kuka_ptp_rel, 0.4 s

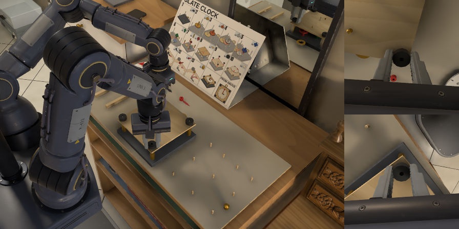R joints -31 17 -28 126 -18 42 141, 346 -200 98, 0 0 -100, -84 54 0, 25. L joints -5 62 46 76 -57 78 -111, 505 -39 99, 0 0 -100, -12 99 0, 27. Torso joints 480. Base. Camera -47 -748 914, 46 53 -71, 76 -65 1

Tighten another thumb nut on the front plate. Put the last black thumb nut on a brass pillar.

R: PTP_REL {A1 -1.77, A2 0.35, A3 -1.87, A4 -0.20, A5 0.90, A6 0.01, A7 9.31}
R: GRIP(39.1)
L: PTP_REL {A1 1.74, A2 1.73, A3 3.85, A4 0.02, A5 -3.17, A6 2.11, A7 -27.91}
L: GRIP(41.9)
